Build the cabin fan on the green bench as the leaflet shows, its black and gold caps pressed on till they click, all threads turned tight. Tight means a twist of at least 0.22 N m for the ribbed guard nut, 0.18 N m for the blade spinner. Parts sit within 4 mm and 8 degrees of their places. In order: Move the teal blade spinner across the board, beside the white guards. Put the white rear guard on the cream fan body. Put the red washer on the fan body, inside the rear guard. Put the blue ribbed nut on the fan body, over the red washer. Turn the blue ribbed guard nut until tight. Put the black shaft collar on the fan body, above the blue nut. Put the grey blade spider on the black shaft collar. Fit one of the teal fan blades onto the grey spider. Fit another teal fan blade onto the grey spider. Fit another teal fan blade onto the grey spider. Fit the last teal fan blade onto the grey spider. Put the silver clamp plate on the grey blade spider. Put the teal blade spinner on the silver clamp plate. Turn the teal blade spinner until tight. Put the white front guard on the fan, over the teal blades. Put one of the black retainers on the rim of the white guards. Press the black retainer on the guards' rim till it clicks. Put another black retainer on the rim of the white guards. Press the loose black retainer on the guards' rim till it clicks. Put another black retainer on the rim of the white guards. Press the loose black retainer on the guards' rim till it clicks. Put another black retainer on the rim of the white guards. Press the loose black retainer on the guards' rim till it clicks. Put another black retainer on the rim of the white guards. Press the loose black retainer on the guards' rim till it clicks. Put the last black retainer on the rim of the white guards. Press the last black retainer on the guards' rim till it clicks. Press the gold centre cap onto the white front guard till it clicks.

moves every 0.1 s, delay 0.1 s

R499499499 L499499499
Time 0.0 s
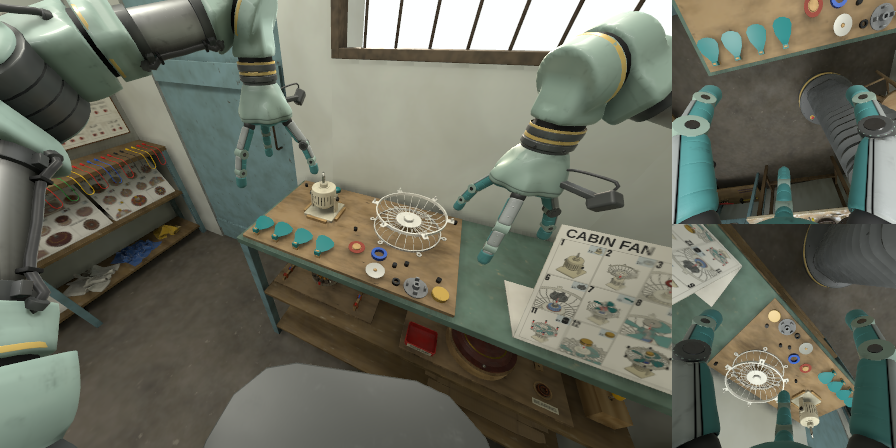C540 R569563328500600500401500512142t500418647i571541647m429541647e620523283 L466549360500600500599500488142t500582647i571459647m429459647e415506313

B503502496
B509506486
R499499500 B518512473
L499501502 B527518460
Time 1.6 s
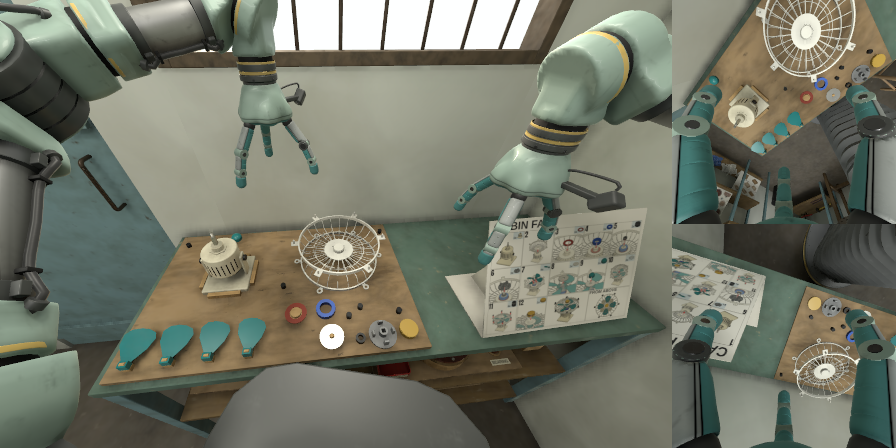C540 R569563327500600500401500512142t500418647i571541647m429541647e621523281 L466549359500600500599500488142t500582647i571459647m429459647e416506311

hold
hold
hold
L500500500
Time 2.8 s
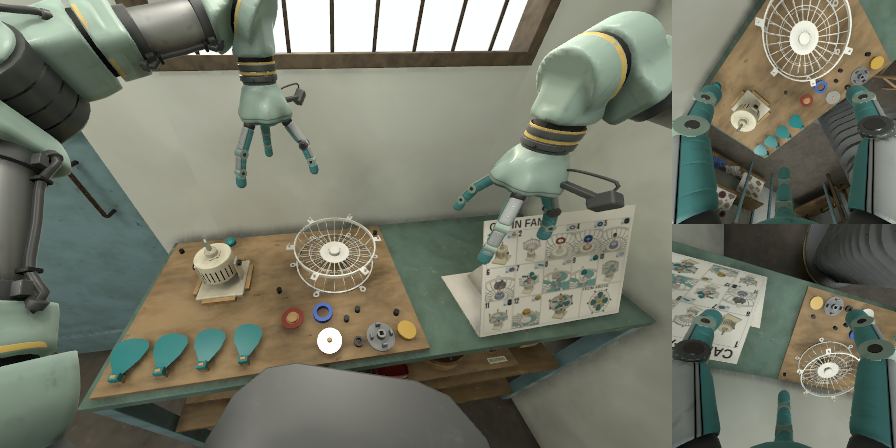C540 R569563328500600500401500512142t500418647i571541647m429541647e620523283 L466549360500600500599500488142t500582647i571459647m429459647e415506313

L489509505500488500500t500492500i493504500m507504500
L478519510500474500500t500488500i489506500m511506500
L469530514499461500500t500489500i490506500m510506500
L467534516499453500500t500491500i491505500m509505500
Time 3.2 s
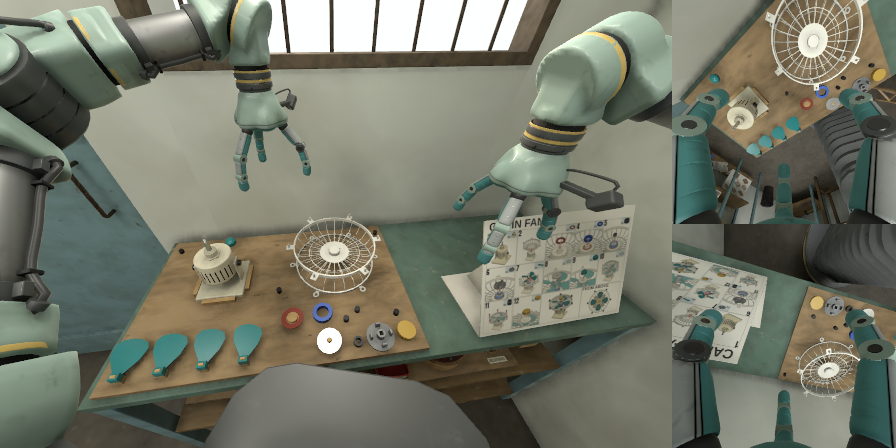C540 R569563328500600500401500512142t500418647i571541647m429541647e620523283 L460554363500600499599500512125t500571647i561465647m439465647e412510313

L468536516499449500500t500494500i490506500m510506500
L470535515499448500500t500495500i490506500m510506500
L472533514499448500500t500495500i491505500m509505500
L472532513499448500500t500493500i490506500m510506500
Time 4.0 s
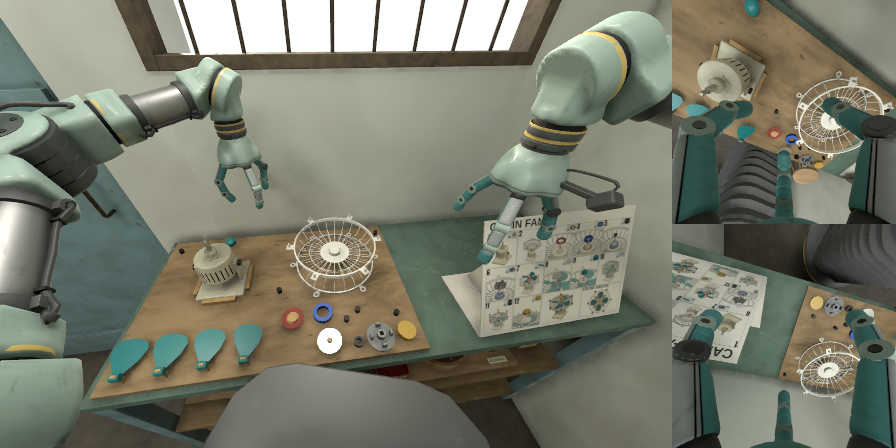C540 R569563327500600500401500512142t500418647i571541647m429541647e620523283 L441578373503600498522501598081t500554647i540477647m460477647e400529315

L473532513500448499500t500491500i496502500m504502500
L473533513500448499500t500490500
L471534513500447499500t500493499i489507498m511507498
L471536514500448499500t500498500i499501500m501501500
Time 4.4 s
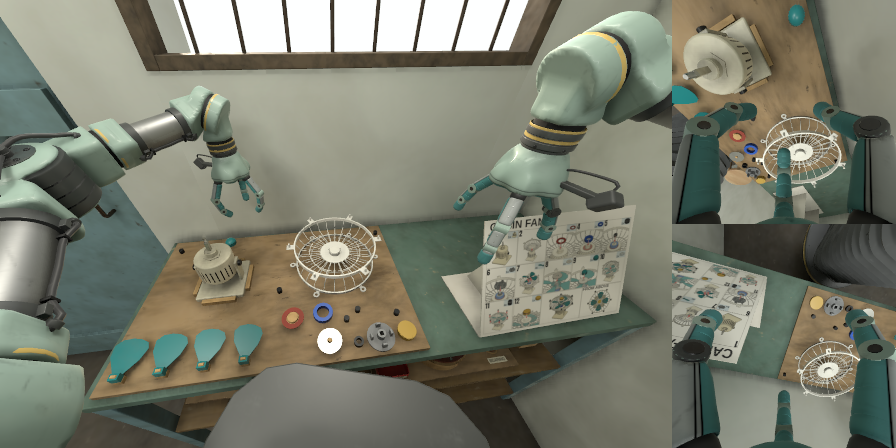C540 R569563327500600500401500512142t500418647i571541647m429541647e620523283 L432590378505600500461502592067t500543647i535480647m465480647e396538315

L468540515500449499500t500499500
L465543517501453499500
L462547519501466500500
L460550520501480500500i501499500m499499500
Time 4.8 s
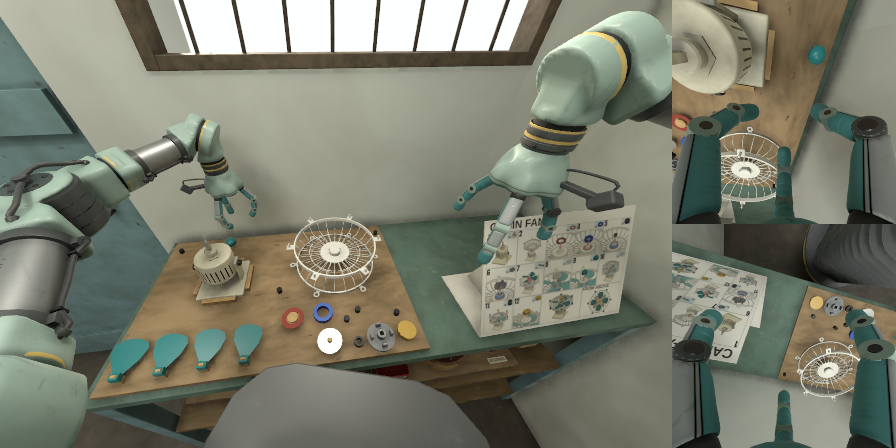C540 R569563327500600500401500512142t500418647i571541647m429541647e620523283 L422602383505600503421503562067t500542647i536480647m464480647e394545315

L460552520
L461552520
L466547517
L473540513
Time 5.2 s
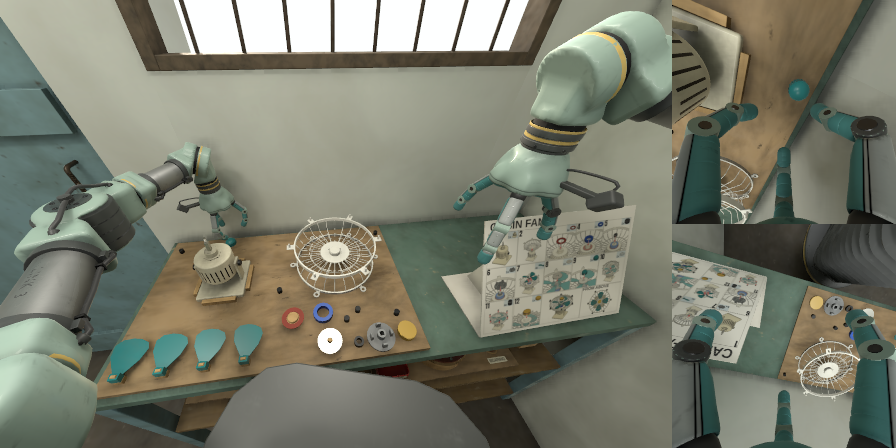C540 R569563327500600500401500512142t500418647i571541647m429541647e620523283 L406622391506600503415503552068t500542647i536479647m464479647e400558318

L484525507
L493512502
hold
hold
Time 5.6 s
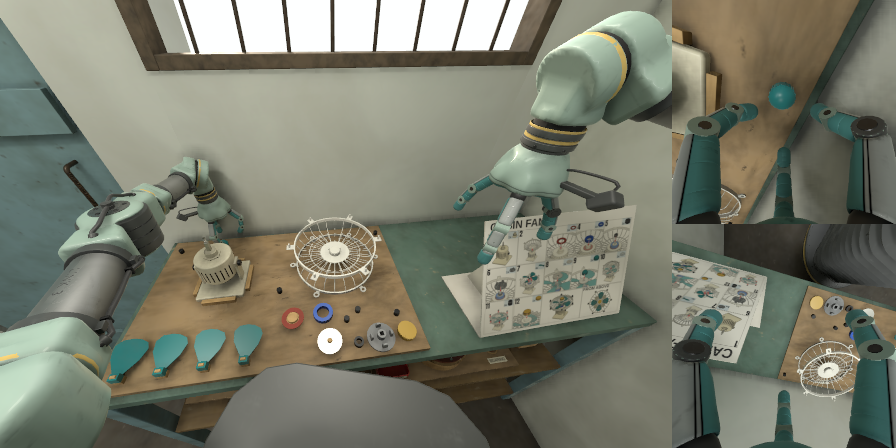C540 R569563327500600500401500512142t500418647i571541647m429541647e620523283 L402629394505600504415502552068t500542647i536479647m464479647e406562321

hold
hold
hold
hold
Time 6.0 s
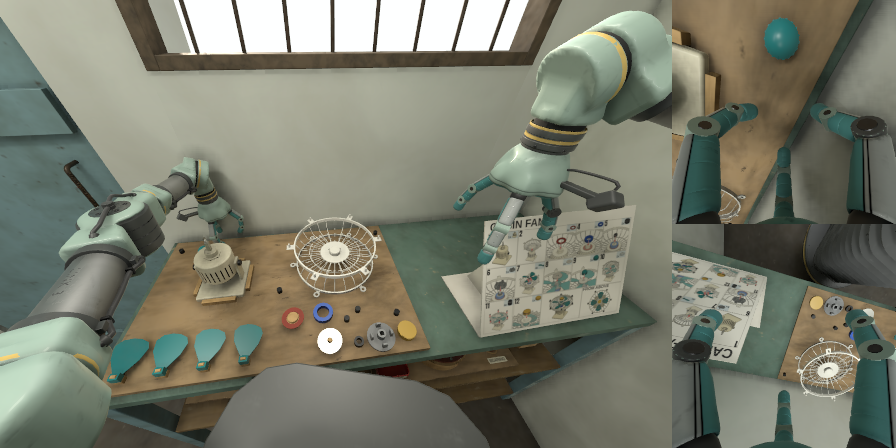C540 R569563327500600500401500512142t500418647i571541647m429541647e620523283 L402629394505600504415502553068t500542647i536479647m464479647e406562321

hold
L501483491
L501468485499500501500
L500453476
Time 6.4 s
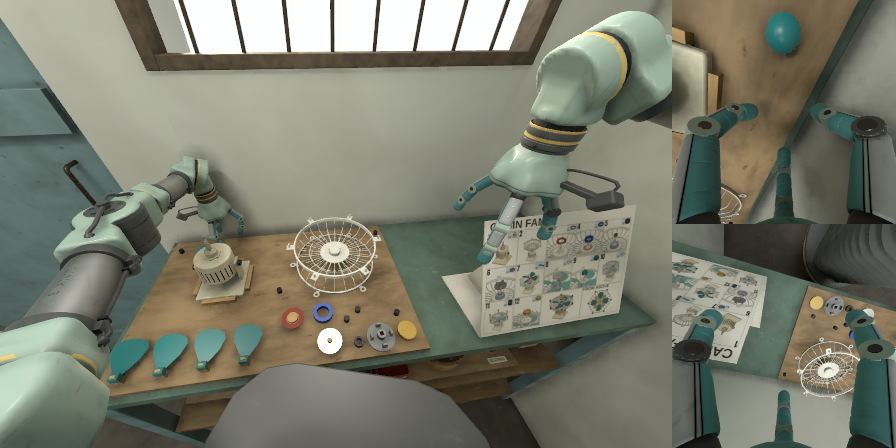C540 R569563327500600500401500512142t500418647i571541647m429541647e620523282 L402625392505600504415502553068t500542647i536479647m464479647e401559319

L500446470499500501500
L499443466499500501500e466474479
L500441465498500502500
L500441466
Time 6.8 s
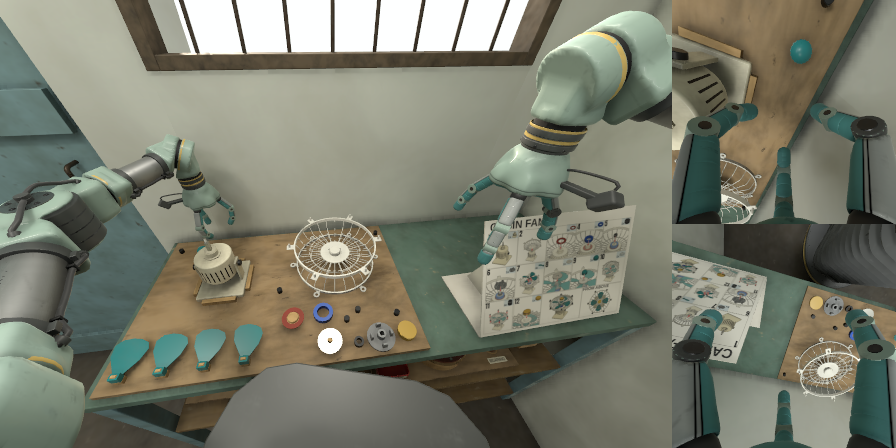C540 R569563327500600500401500512142t500418647i571541647m429541647e620523283 L402607382503600503415501553068t500542647i536479647m464479647e388550310

L501441466498500502500
L500442465
L500443465498500501500
L500451468498500501500
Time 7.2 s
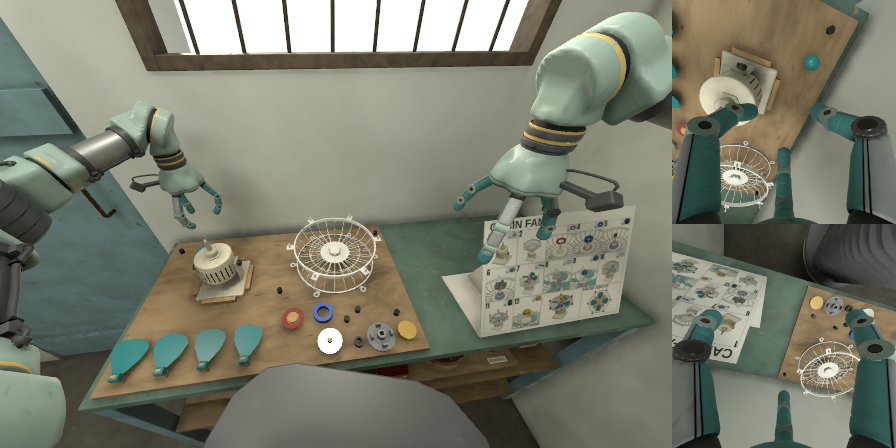C540 R569563328500600500401500512142t500418647i571541647m429541647e620523283 L402588371501600502415500552068t500542647i536479647m464479647e381540302

L501461472498500501500
L501476481
hold
hold
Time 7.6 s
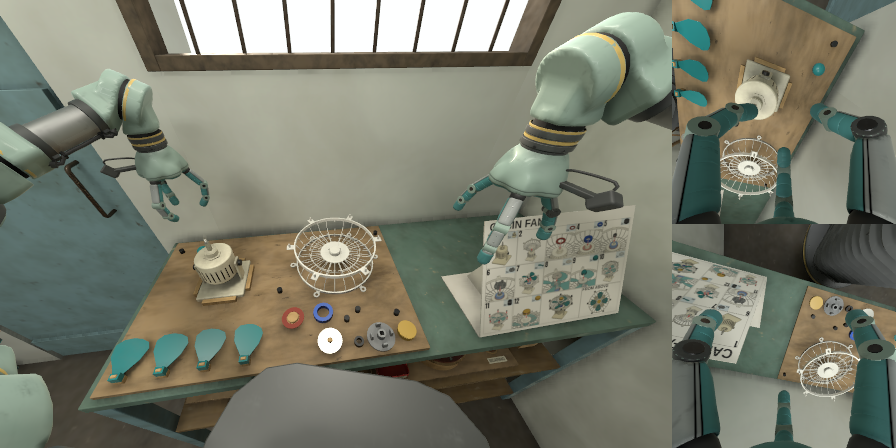C540 R569563328500600500401500512142t500418647i571541647m429541647e620523283 L402578364500600500415500552068t500542647i536479647m464479647e378535299

hold
hold
hold
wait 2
L501497498
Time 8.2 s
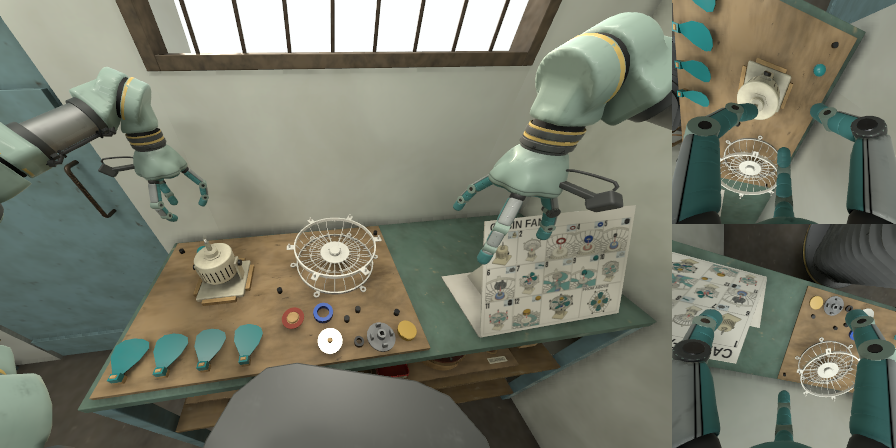C540 R569563328500600500401500512142t500418647i571541647m429541647e620523283 L402578364500600500415500552068t500542647i536479647m464479647e379535299

L501496498
hold
L501498498
hold
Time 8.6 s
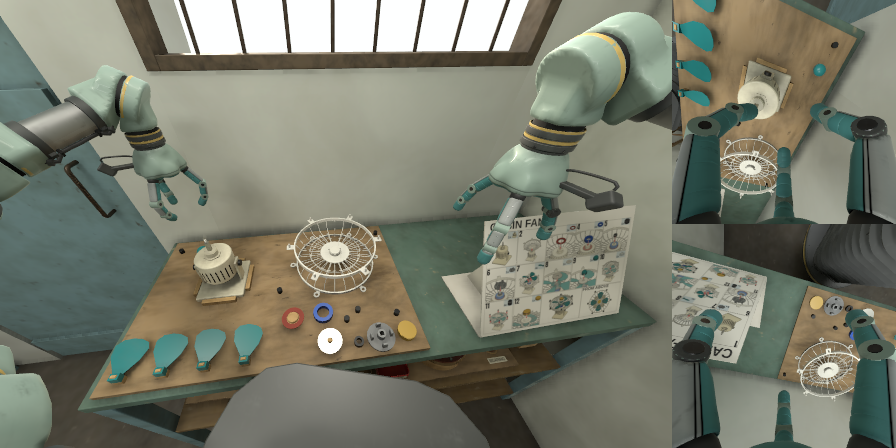C540 R569563328500600500401500512142t500418647i571541647m429541647e620523283 L402577363500600500415500552068t500542647i536479647m464479647e379534299

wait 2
B500501497
B498505485
B496510468
B494516452
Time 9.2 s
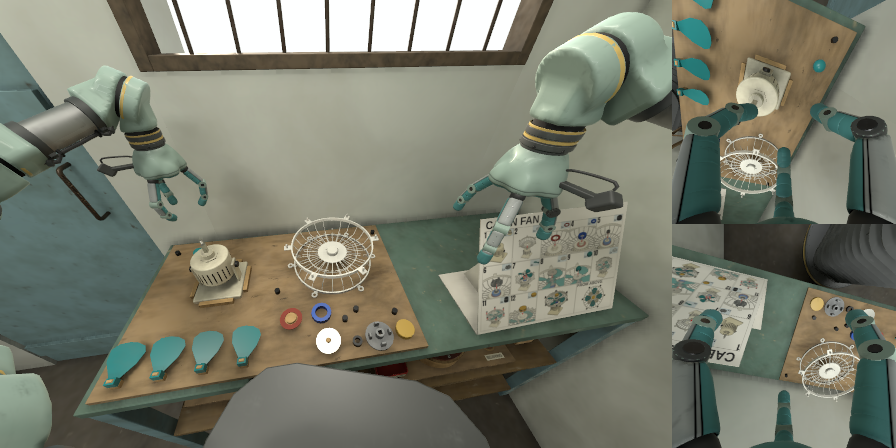C540 R569564328500600500401500512142t500418647i571541647m429541647e620523284 L402577363500600500415500552068t500542647i536479647m464479647e378534297

B493519443
B493520440
B493518444
B494515456
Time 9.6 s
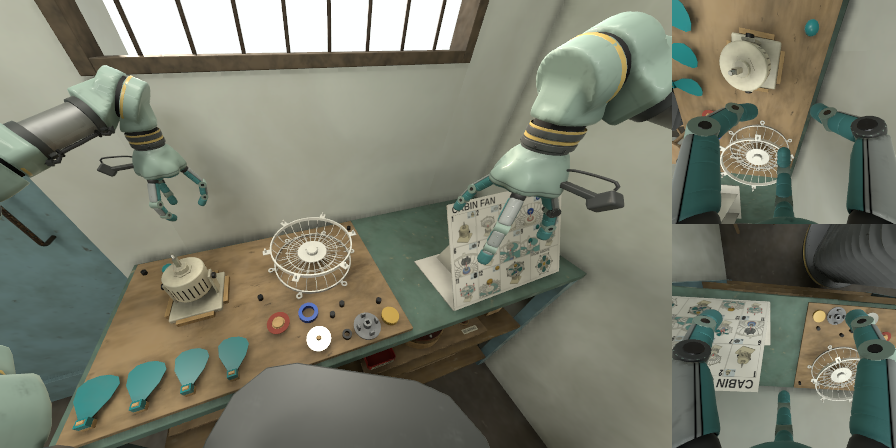C540 R569563328500600500401500512142t500418647i571541647m429541647e621523283 L402577364500600500415500552068t500542647i536479647m464479647e379534299

B497509473
hold
hold
hold
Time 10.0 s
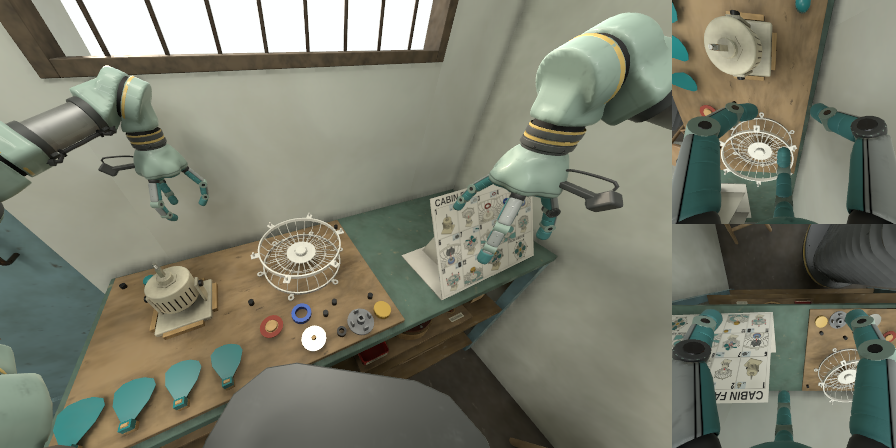C540 R569563328500600500401500512142t500418647i571541647m429541647e621523283 L402577364500600500415500552068t500542647i536479647m464479647e379534299

hold
hold
hold
hold
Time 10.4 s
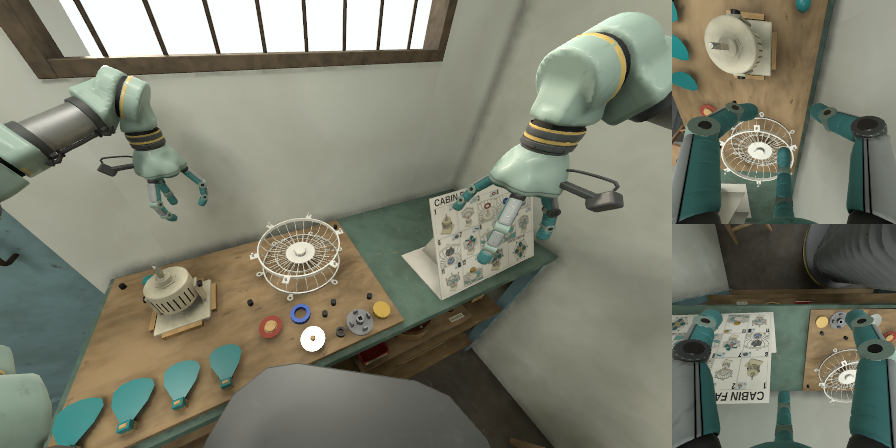C540 R569563328500600500401500512142t500418647i571541647m429541647e620523283 L402577363500600500415500552068t500542647i536479647m464479647e378534298

hold
hold
hold
hold
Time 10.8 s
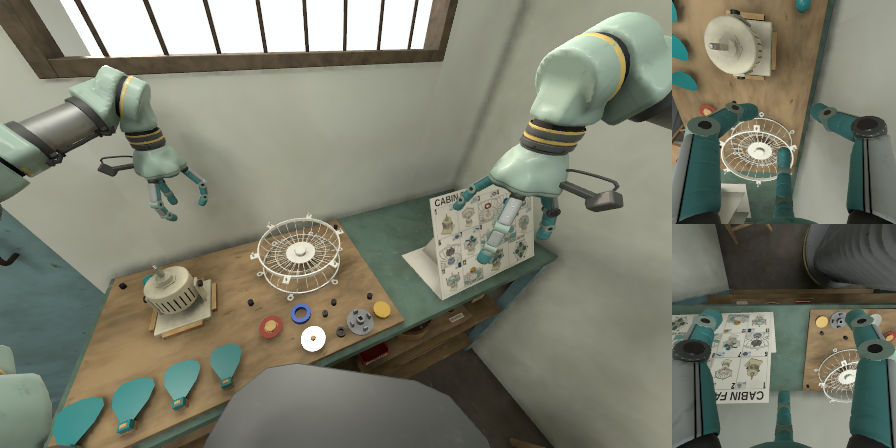C540 R569563328500600500401500512142t500418647i571541647m429541647e620523283 L402577363500600500415500552068t500542647i536479647m464479647e378534298

L490507496500494500500
L478516493500487500500
L466529490500478500500
L460538488500472500500
L457544487500467500500
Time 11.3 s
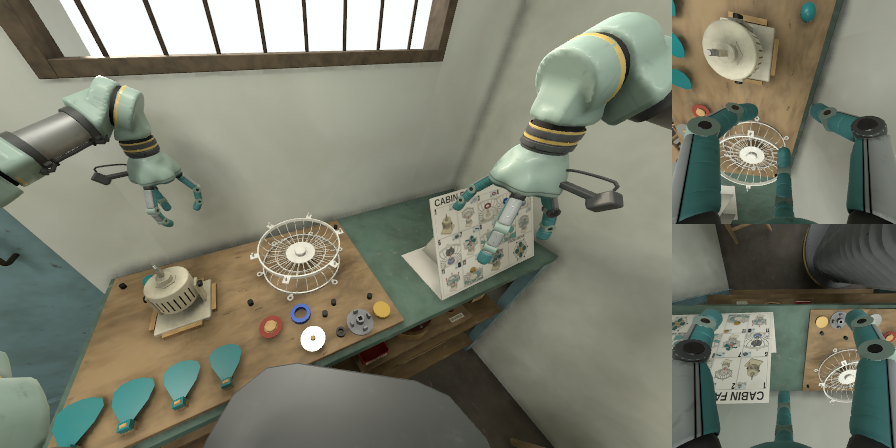C540 R569563328500600500401500512142t500418647i571541647m429541647e620523283 L394584361500600500407500538068t500542647i536479647m464479647e374540294

L457546487501463500500
L458546488501461500500
L458547488500460500500
L458547488500460501500
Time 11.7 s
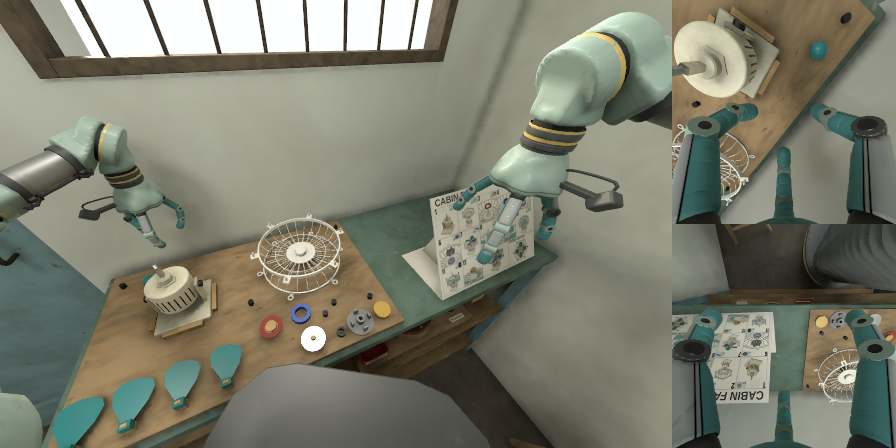C540 R569563328500600500401500512142t500418647i571541647m429541647e621523283 L380600358500600500400500495068t500542647i536479647m464479647e368549287

L458547488500460501500
L459547488501462501500
L461547488501466500500
L467542489501472500500
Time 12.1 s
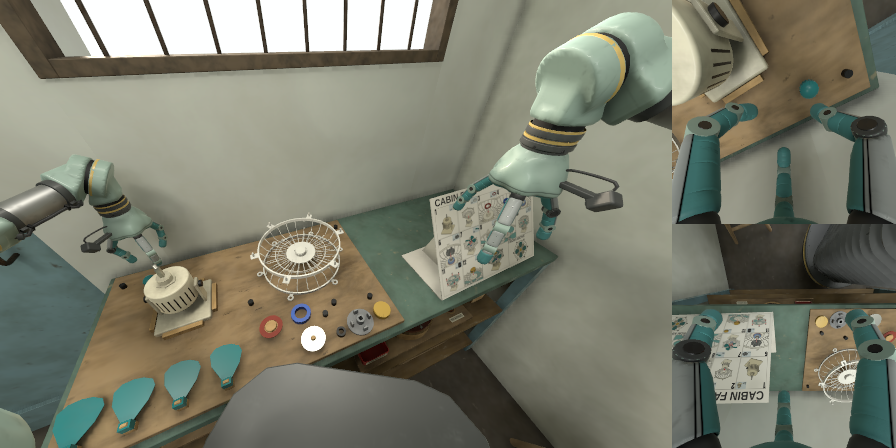C540 R569563328500600500401500512142t500418647i571541647m429541647e620523283 L366617354500600500413500451068t500542647i536479647m464479647e366556282

L474536491500479500500
L485522495500487501500
L494510497
hold
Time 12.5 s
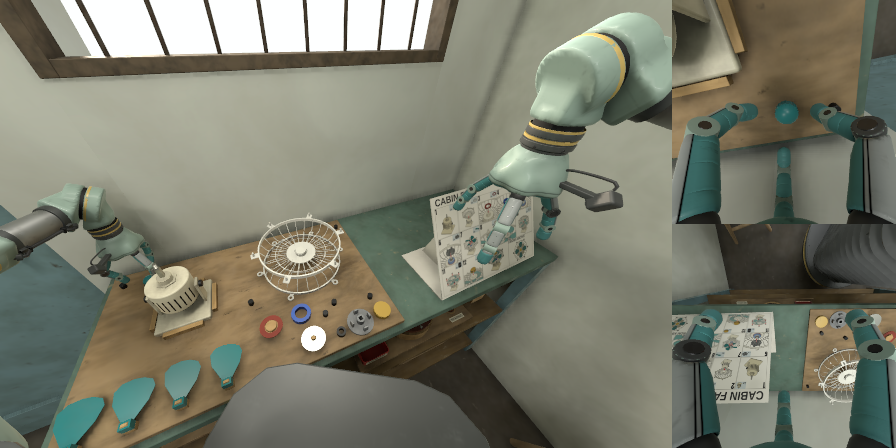C540 R569563328500600500401500512142t500418647i571541647m429541647e621523283 L357629351500600500427500432068t500542647i536479647m464479647e366560282

hold
hold
L500509499501500500500t500495500i496502500m504502500
L500519500t500488500i489506500m511506500
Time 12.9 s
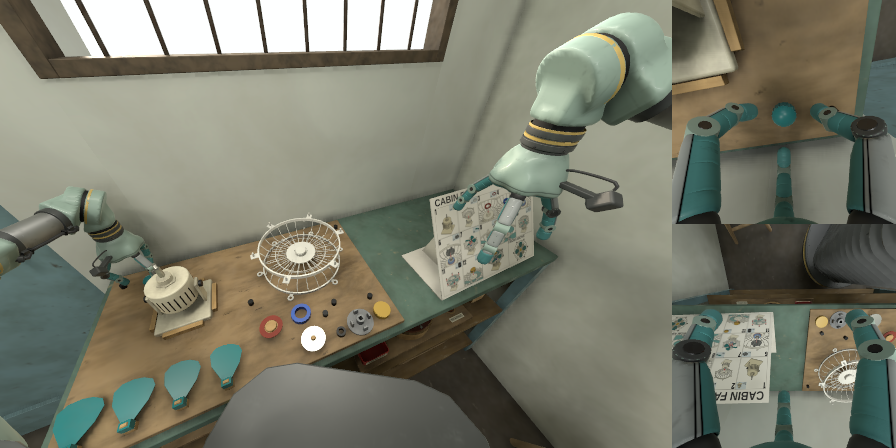C540 R569563328500600500401500512142t500418647i571541647m429541647e620523283 L357630351500600500427500431067t500541647i536479647m464479647e365560282

L500523500t500488500i489506500m511506500
L501520500t500487500i489507500m511507500
L501512499t500488500i489507500m511507500
Lt500493498i492505497m509505497
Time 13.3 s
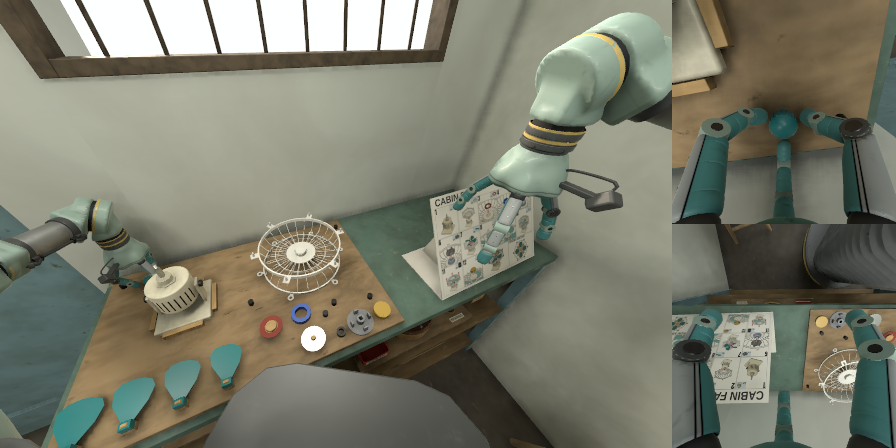C540 R569563328500600500401500512142t500418647i571541647m429541647e621523283 L357637352500600500427500431036t500525647i523487647m477487647e366563283

Lt500497500i497502500m503502500
L501500499500500500500t500495498i494503497m506503497
Lt500486494i483510492m517509492
Lt500477489i473516483m527516483
Lt500475487i470517480m530517480
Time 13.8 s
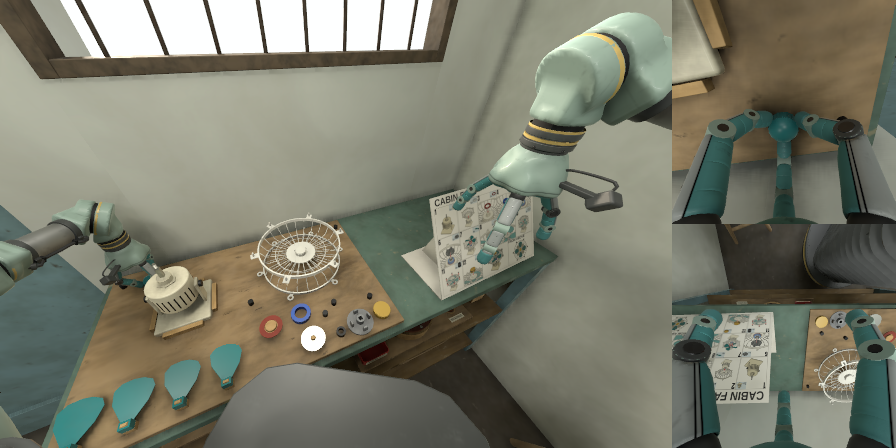C540 R569563328500600500401500512142t500418647i571541647m429541647e620523283 L357638352500600500428500431027t500521646i519489646m481489646e366563283

hold
hold
L501496499
L502483498500498500500t500477488i471517481
L504467496500497500500
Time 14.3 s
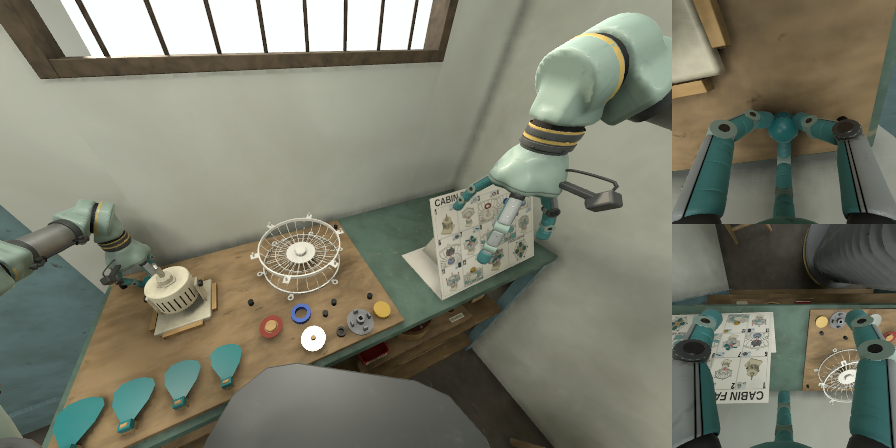C540 R569563328500600500401500512142t500418647i571541647m429541647e620523283 L357638352500600500427500431026t500520646i519489646m482489646e366563283

L511451493500495500500
L521445492500493500500
L536449494500491500500t500478488m528517481
L548459499500490500500
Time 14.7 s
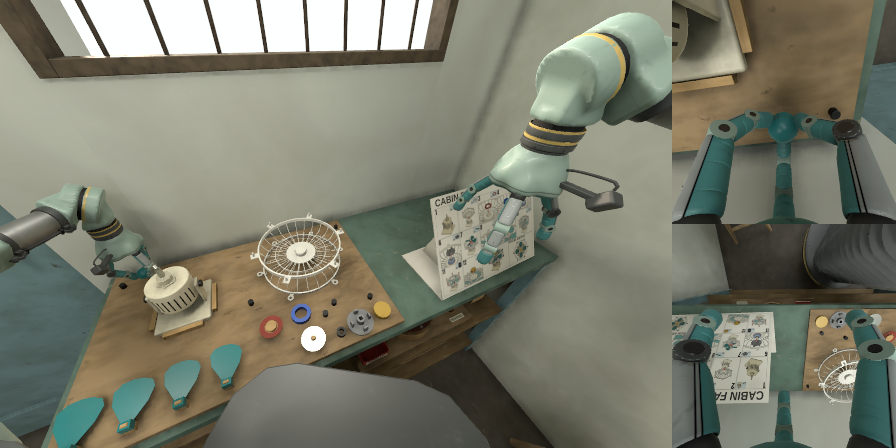C540 R569563328500600500401500512142t500418647i571541647m429541647e621523283 L361622350500600500432500427026t500520646i519489646m482489646e364557279

L558473506500489500500
L563485512500488500500
L564495518500488500500e518500532
L563501522500488500500e523502537
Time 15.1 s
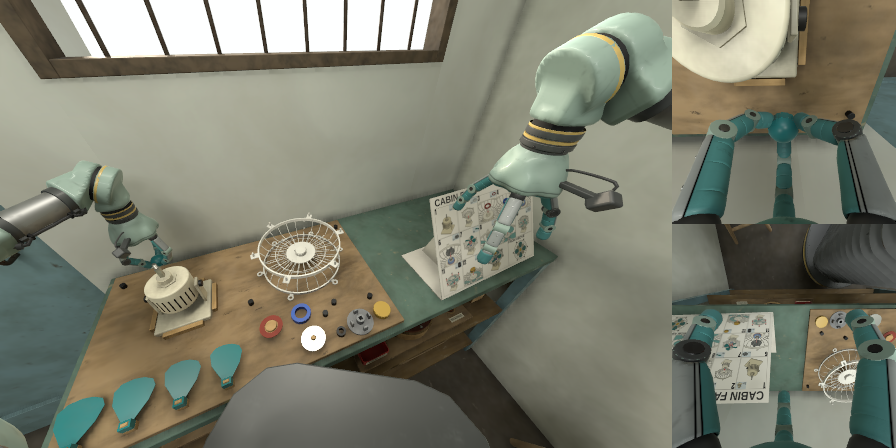C540 R569563328500600500401500512142t500418647i571541647m429541647e620523283 L380614353500600501442500418026t500520646i519489646m481489646e367556285

L561507526500488500500e528508540
L559511529500489499500e532513541
L555517532500489499500e537516543
L551522534500489499500e541517543
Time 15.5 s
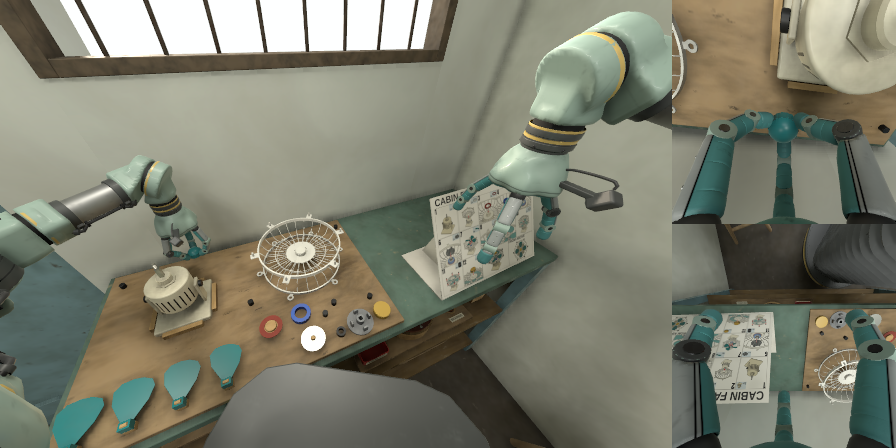C540 R569563328500600500401500512142t500418647i571541647m429541647e620523283 L398616361500600500453500412026t500520646i519489646m481489646e373558294

L545528537500490500500e545517542
L538532537501491500500e546520538
L525535531501492500500
L513534523501494500500
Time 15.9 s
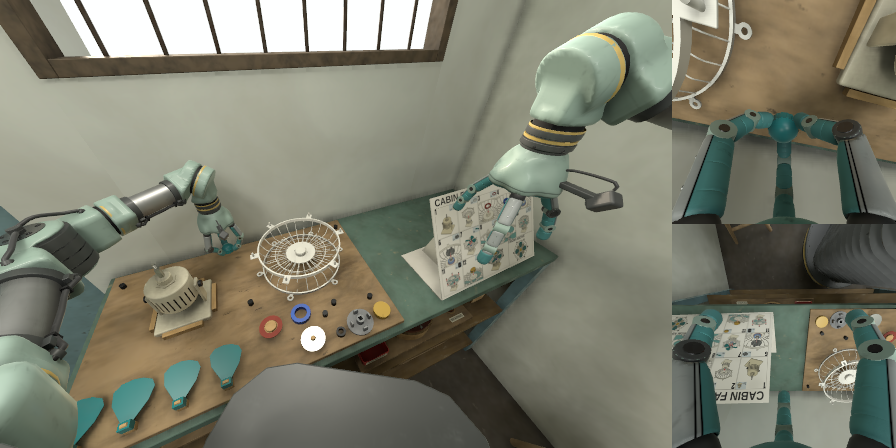C540 R569563328500600500401500512142t500418647i571541647m429541647e620523283 L415627375500600500465500406026t500520646i519489646m481489646e390565311

L504525512
L501512504501498500500
hold
hold
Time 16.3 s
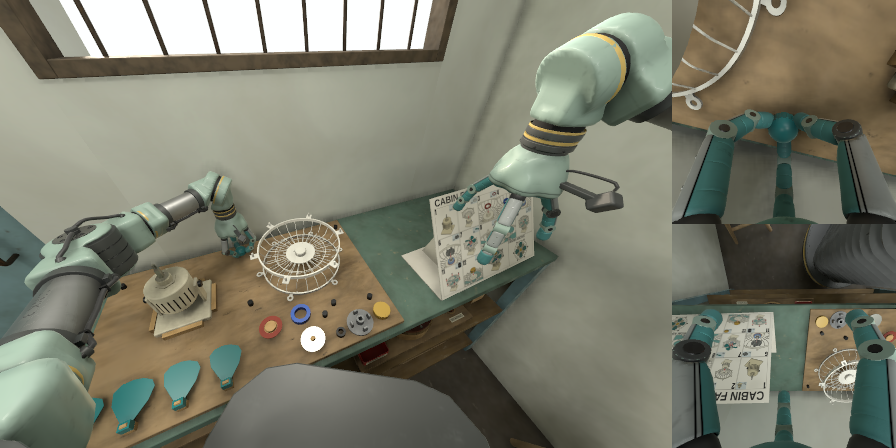C540 R569564327500600500401500512142t500418647i571541647m429541647e620523283 L417635380500600500469500405026t500520646i519489646m481489646e394569313

hold
hold
L500500499
L500502499
L500504499
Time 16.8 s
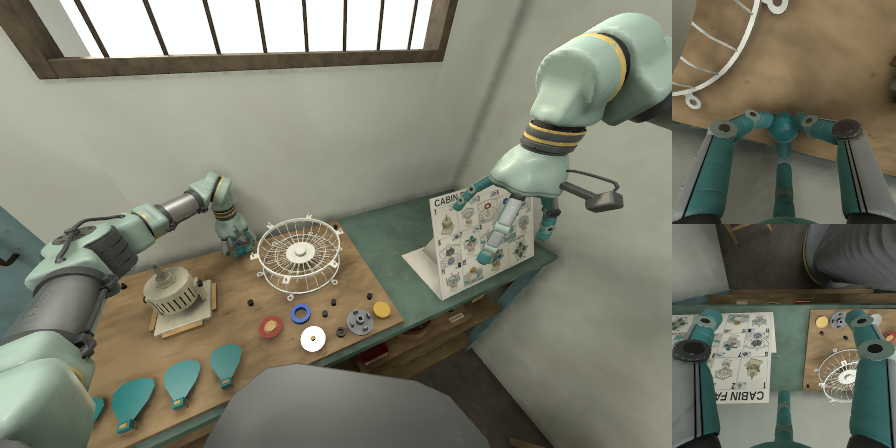C540 R569564327500600500401500512142t500418647i571541647m429541647e620523283 L417635380500600500470500405026t500520646i519489646m481489646e394569313

L500505499
L500505498
L500504498
hold
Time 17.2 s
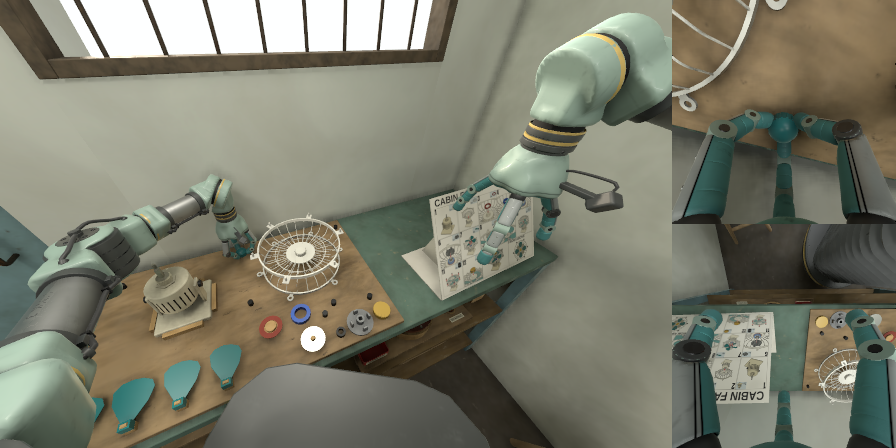C540 R569564327500600500401500512142t500418647i571541647m429541647e620523283 L417638380500600500470500405026t500520646i519489646m481489646e395570313

hold
Lt500483491i478513487m522513487
Lt500494498i492505497m508505497
Lt500501500i501500500m499500500
L500497499t500502500i502499500m498499500
L500485498t500503500i502498500m497498500
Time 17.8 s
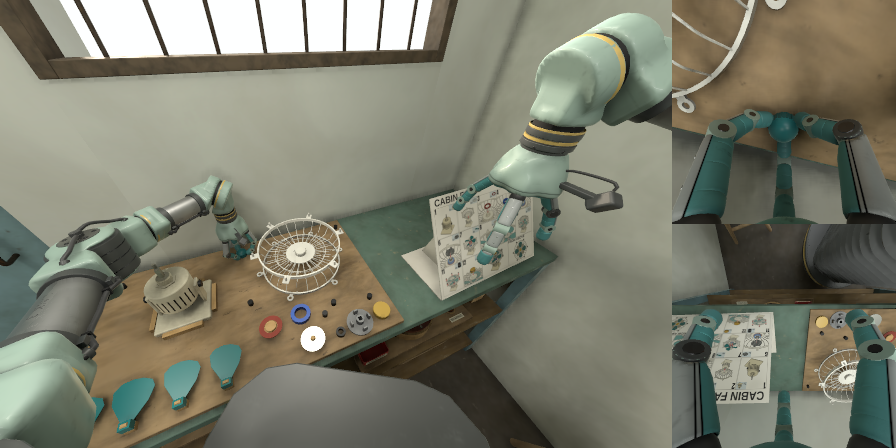C540 R569564328500600500401500512142t500418647i571541647m429541647e620524283 L417638380500600500470500405030t500523646i521488646m480489646e394570313

L499468496500501500500t500504500i503498500m497498500
L499449492500502500500t500507500i506497500m494496500
L498439488500503501500
L498434485500504500500t500505500
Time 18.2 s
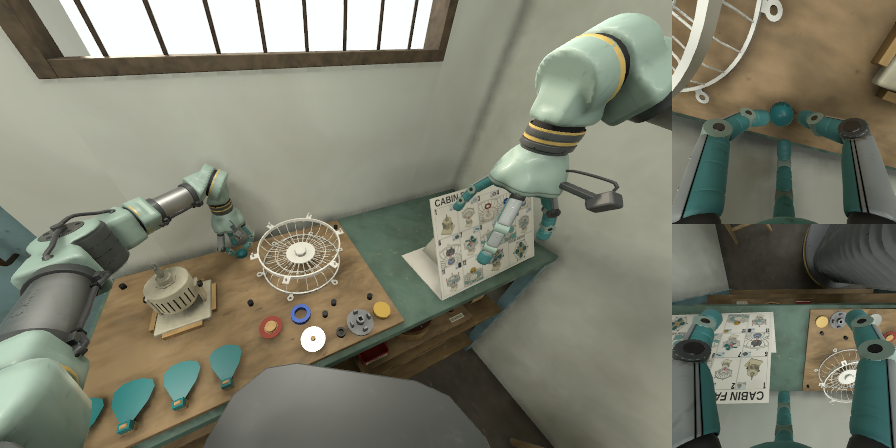C540 R569564327500600500401500512142t500418647i571541647m429541647e620523283 L416627379500600501468501405040t500528646i524486646m476486646e392566312

L498433484500504500500
L498433484499505500500
L498433484499505500500
L498433484499505500500
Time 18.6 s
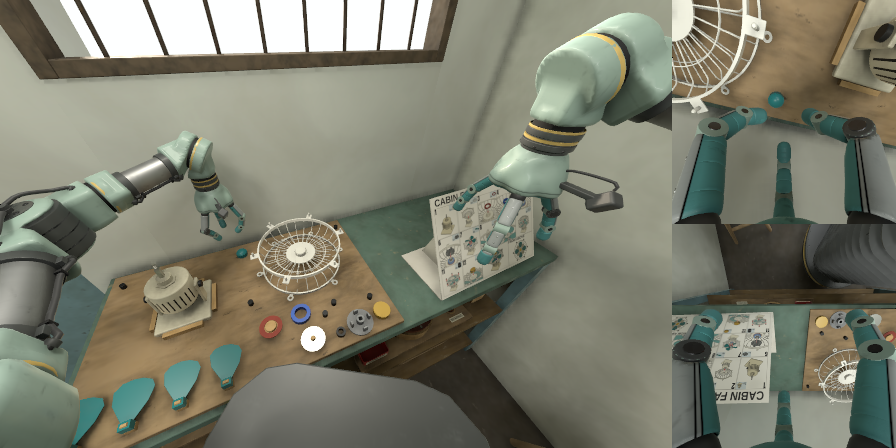C540 R569563328500600500401500512142t500418647i571541647m429541647e620523283 L416605374500600501463501407046t500531646i527485646m473484646e387554309

L498434484500504500500
L498442484500503500500
L498452486500503500500
L499470490
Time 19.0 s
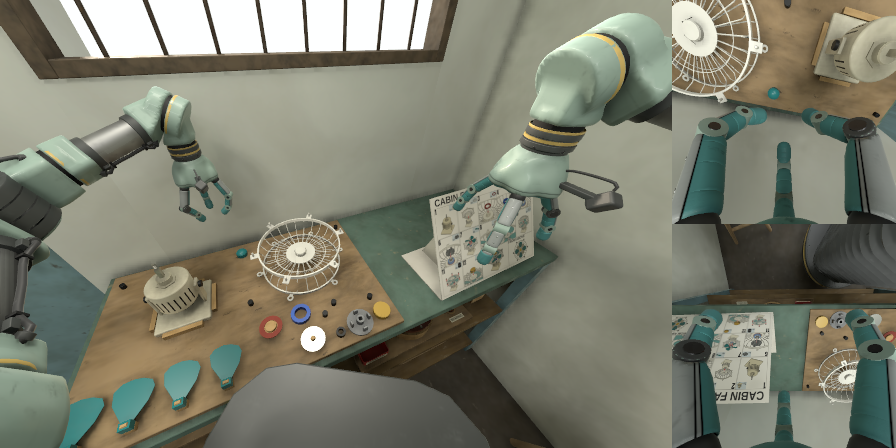C540 R569564328500600500401500512142t500418647i571541647m429541647e620523283 L415582369500600501458501409046t500531646i527485646m473484646e384539306

hold
L500495498
hold
hold
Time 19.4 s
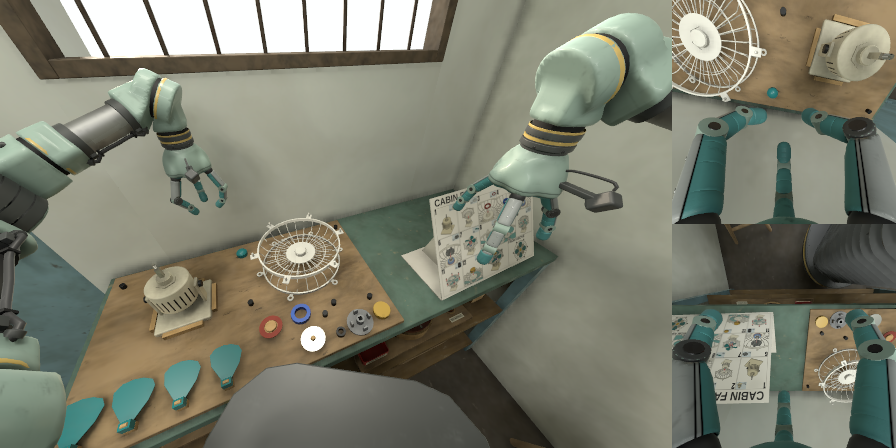C540 R569564328500600500401500512142t500418647i571541647m429541647e620523283 L414578368500600500458500409046t500531646i527485646m473484646e385537305

hold
B499502503
B498507513
B496513528
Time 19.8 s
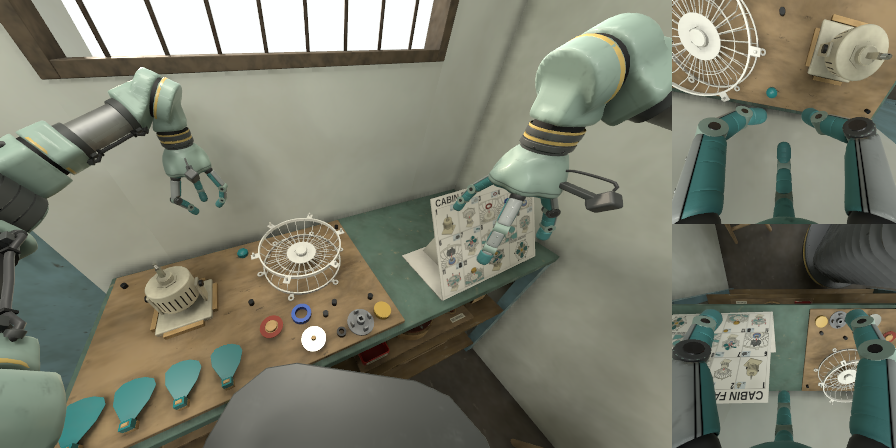C540 R569564327499600500401499512142t500418647i571541647m429541647e619523283 L414578368499600500458500409046t500531646i527485646m473484646e383537305

B493520542
B491526554
B489531563
L498499498500500500500 B487534570
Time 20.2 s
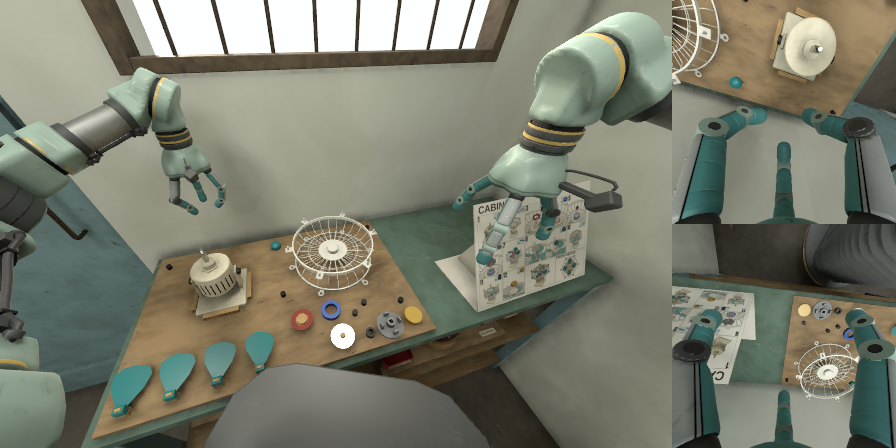C540 R568564327500600500401500512142t500418647i571541647m429541647e622523280 L414578367500600500458500409046t500531646i527485646m473484646e387537308

B486536573
B487535573
B488533570
B489530564
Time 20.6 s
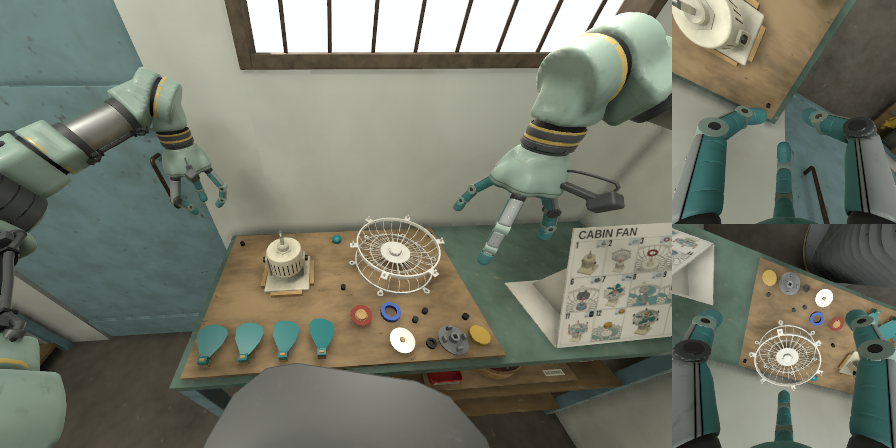C540 R569563327500600500401500512142t500418647i571541647m429541647e621523283 L415578367500600500458500409046t500531646i527485646m473484646e385537305

B490527554
B492521543
L502498498 B495514529
B498507515
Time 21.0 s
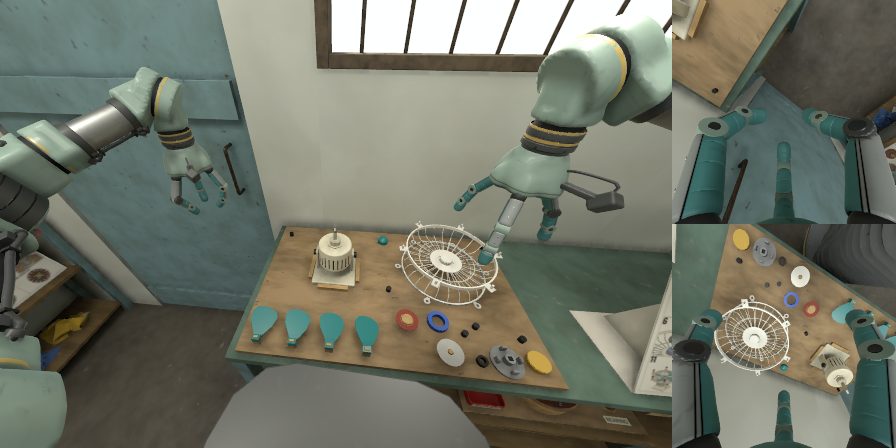C540 R570563327500600500401500512142t500418647i571541647m429541647e622524283 L415579368500600500458500409046t500531646i527485646m473484646e387537306

hold
hold
hold
L498499498
